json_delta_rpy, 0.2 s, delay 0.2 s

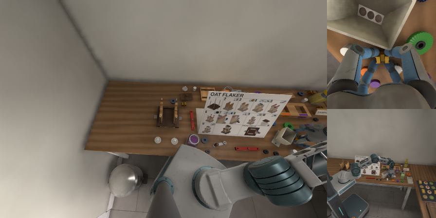R 599 -395 24, 0 0 -100, 81 -58 0, 26, tips 0 -21 156, 23 0 156, 0 24 157, -24 0 157. Base. Head 34 62. Camera -6 199 758, 39 26 -88, 56 -83 0

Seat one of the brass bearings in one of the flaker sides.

{"arm": {"position": {"x": 0.9, "y": 0.3, "z": 38.0}, "rotation": {"roll": -0.3, "pitch": -0.2, "yaw": 0.3}, "grip": 0.07}}
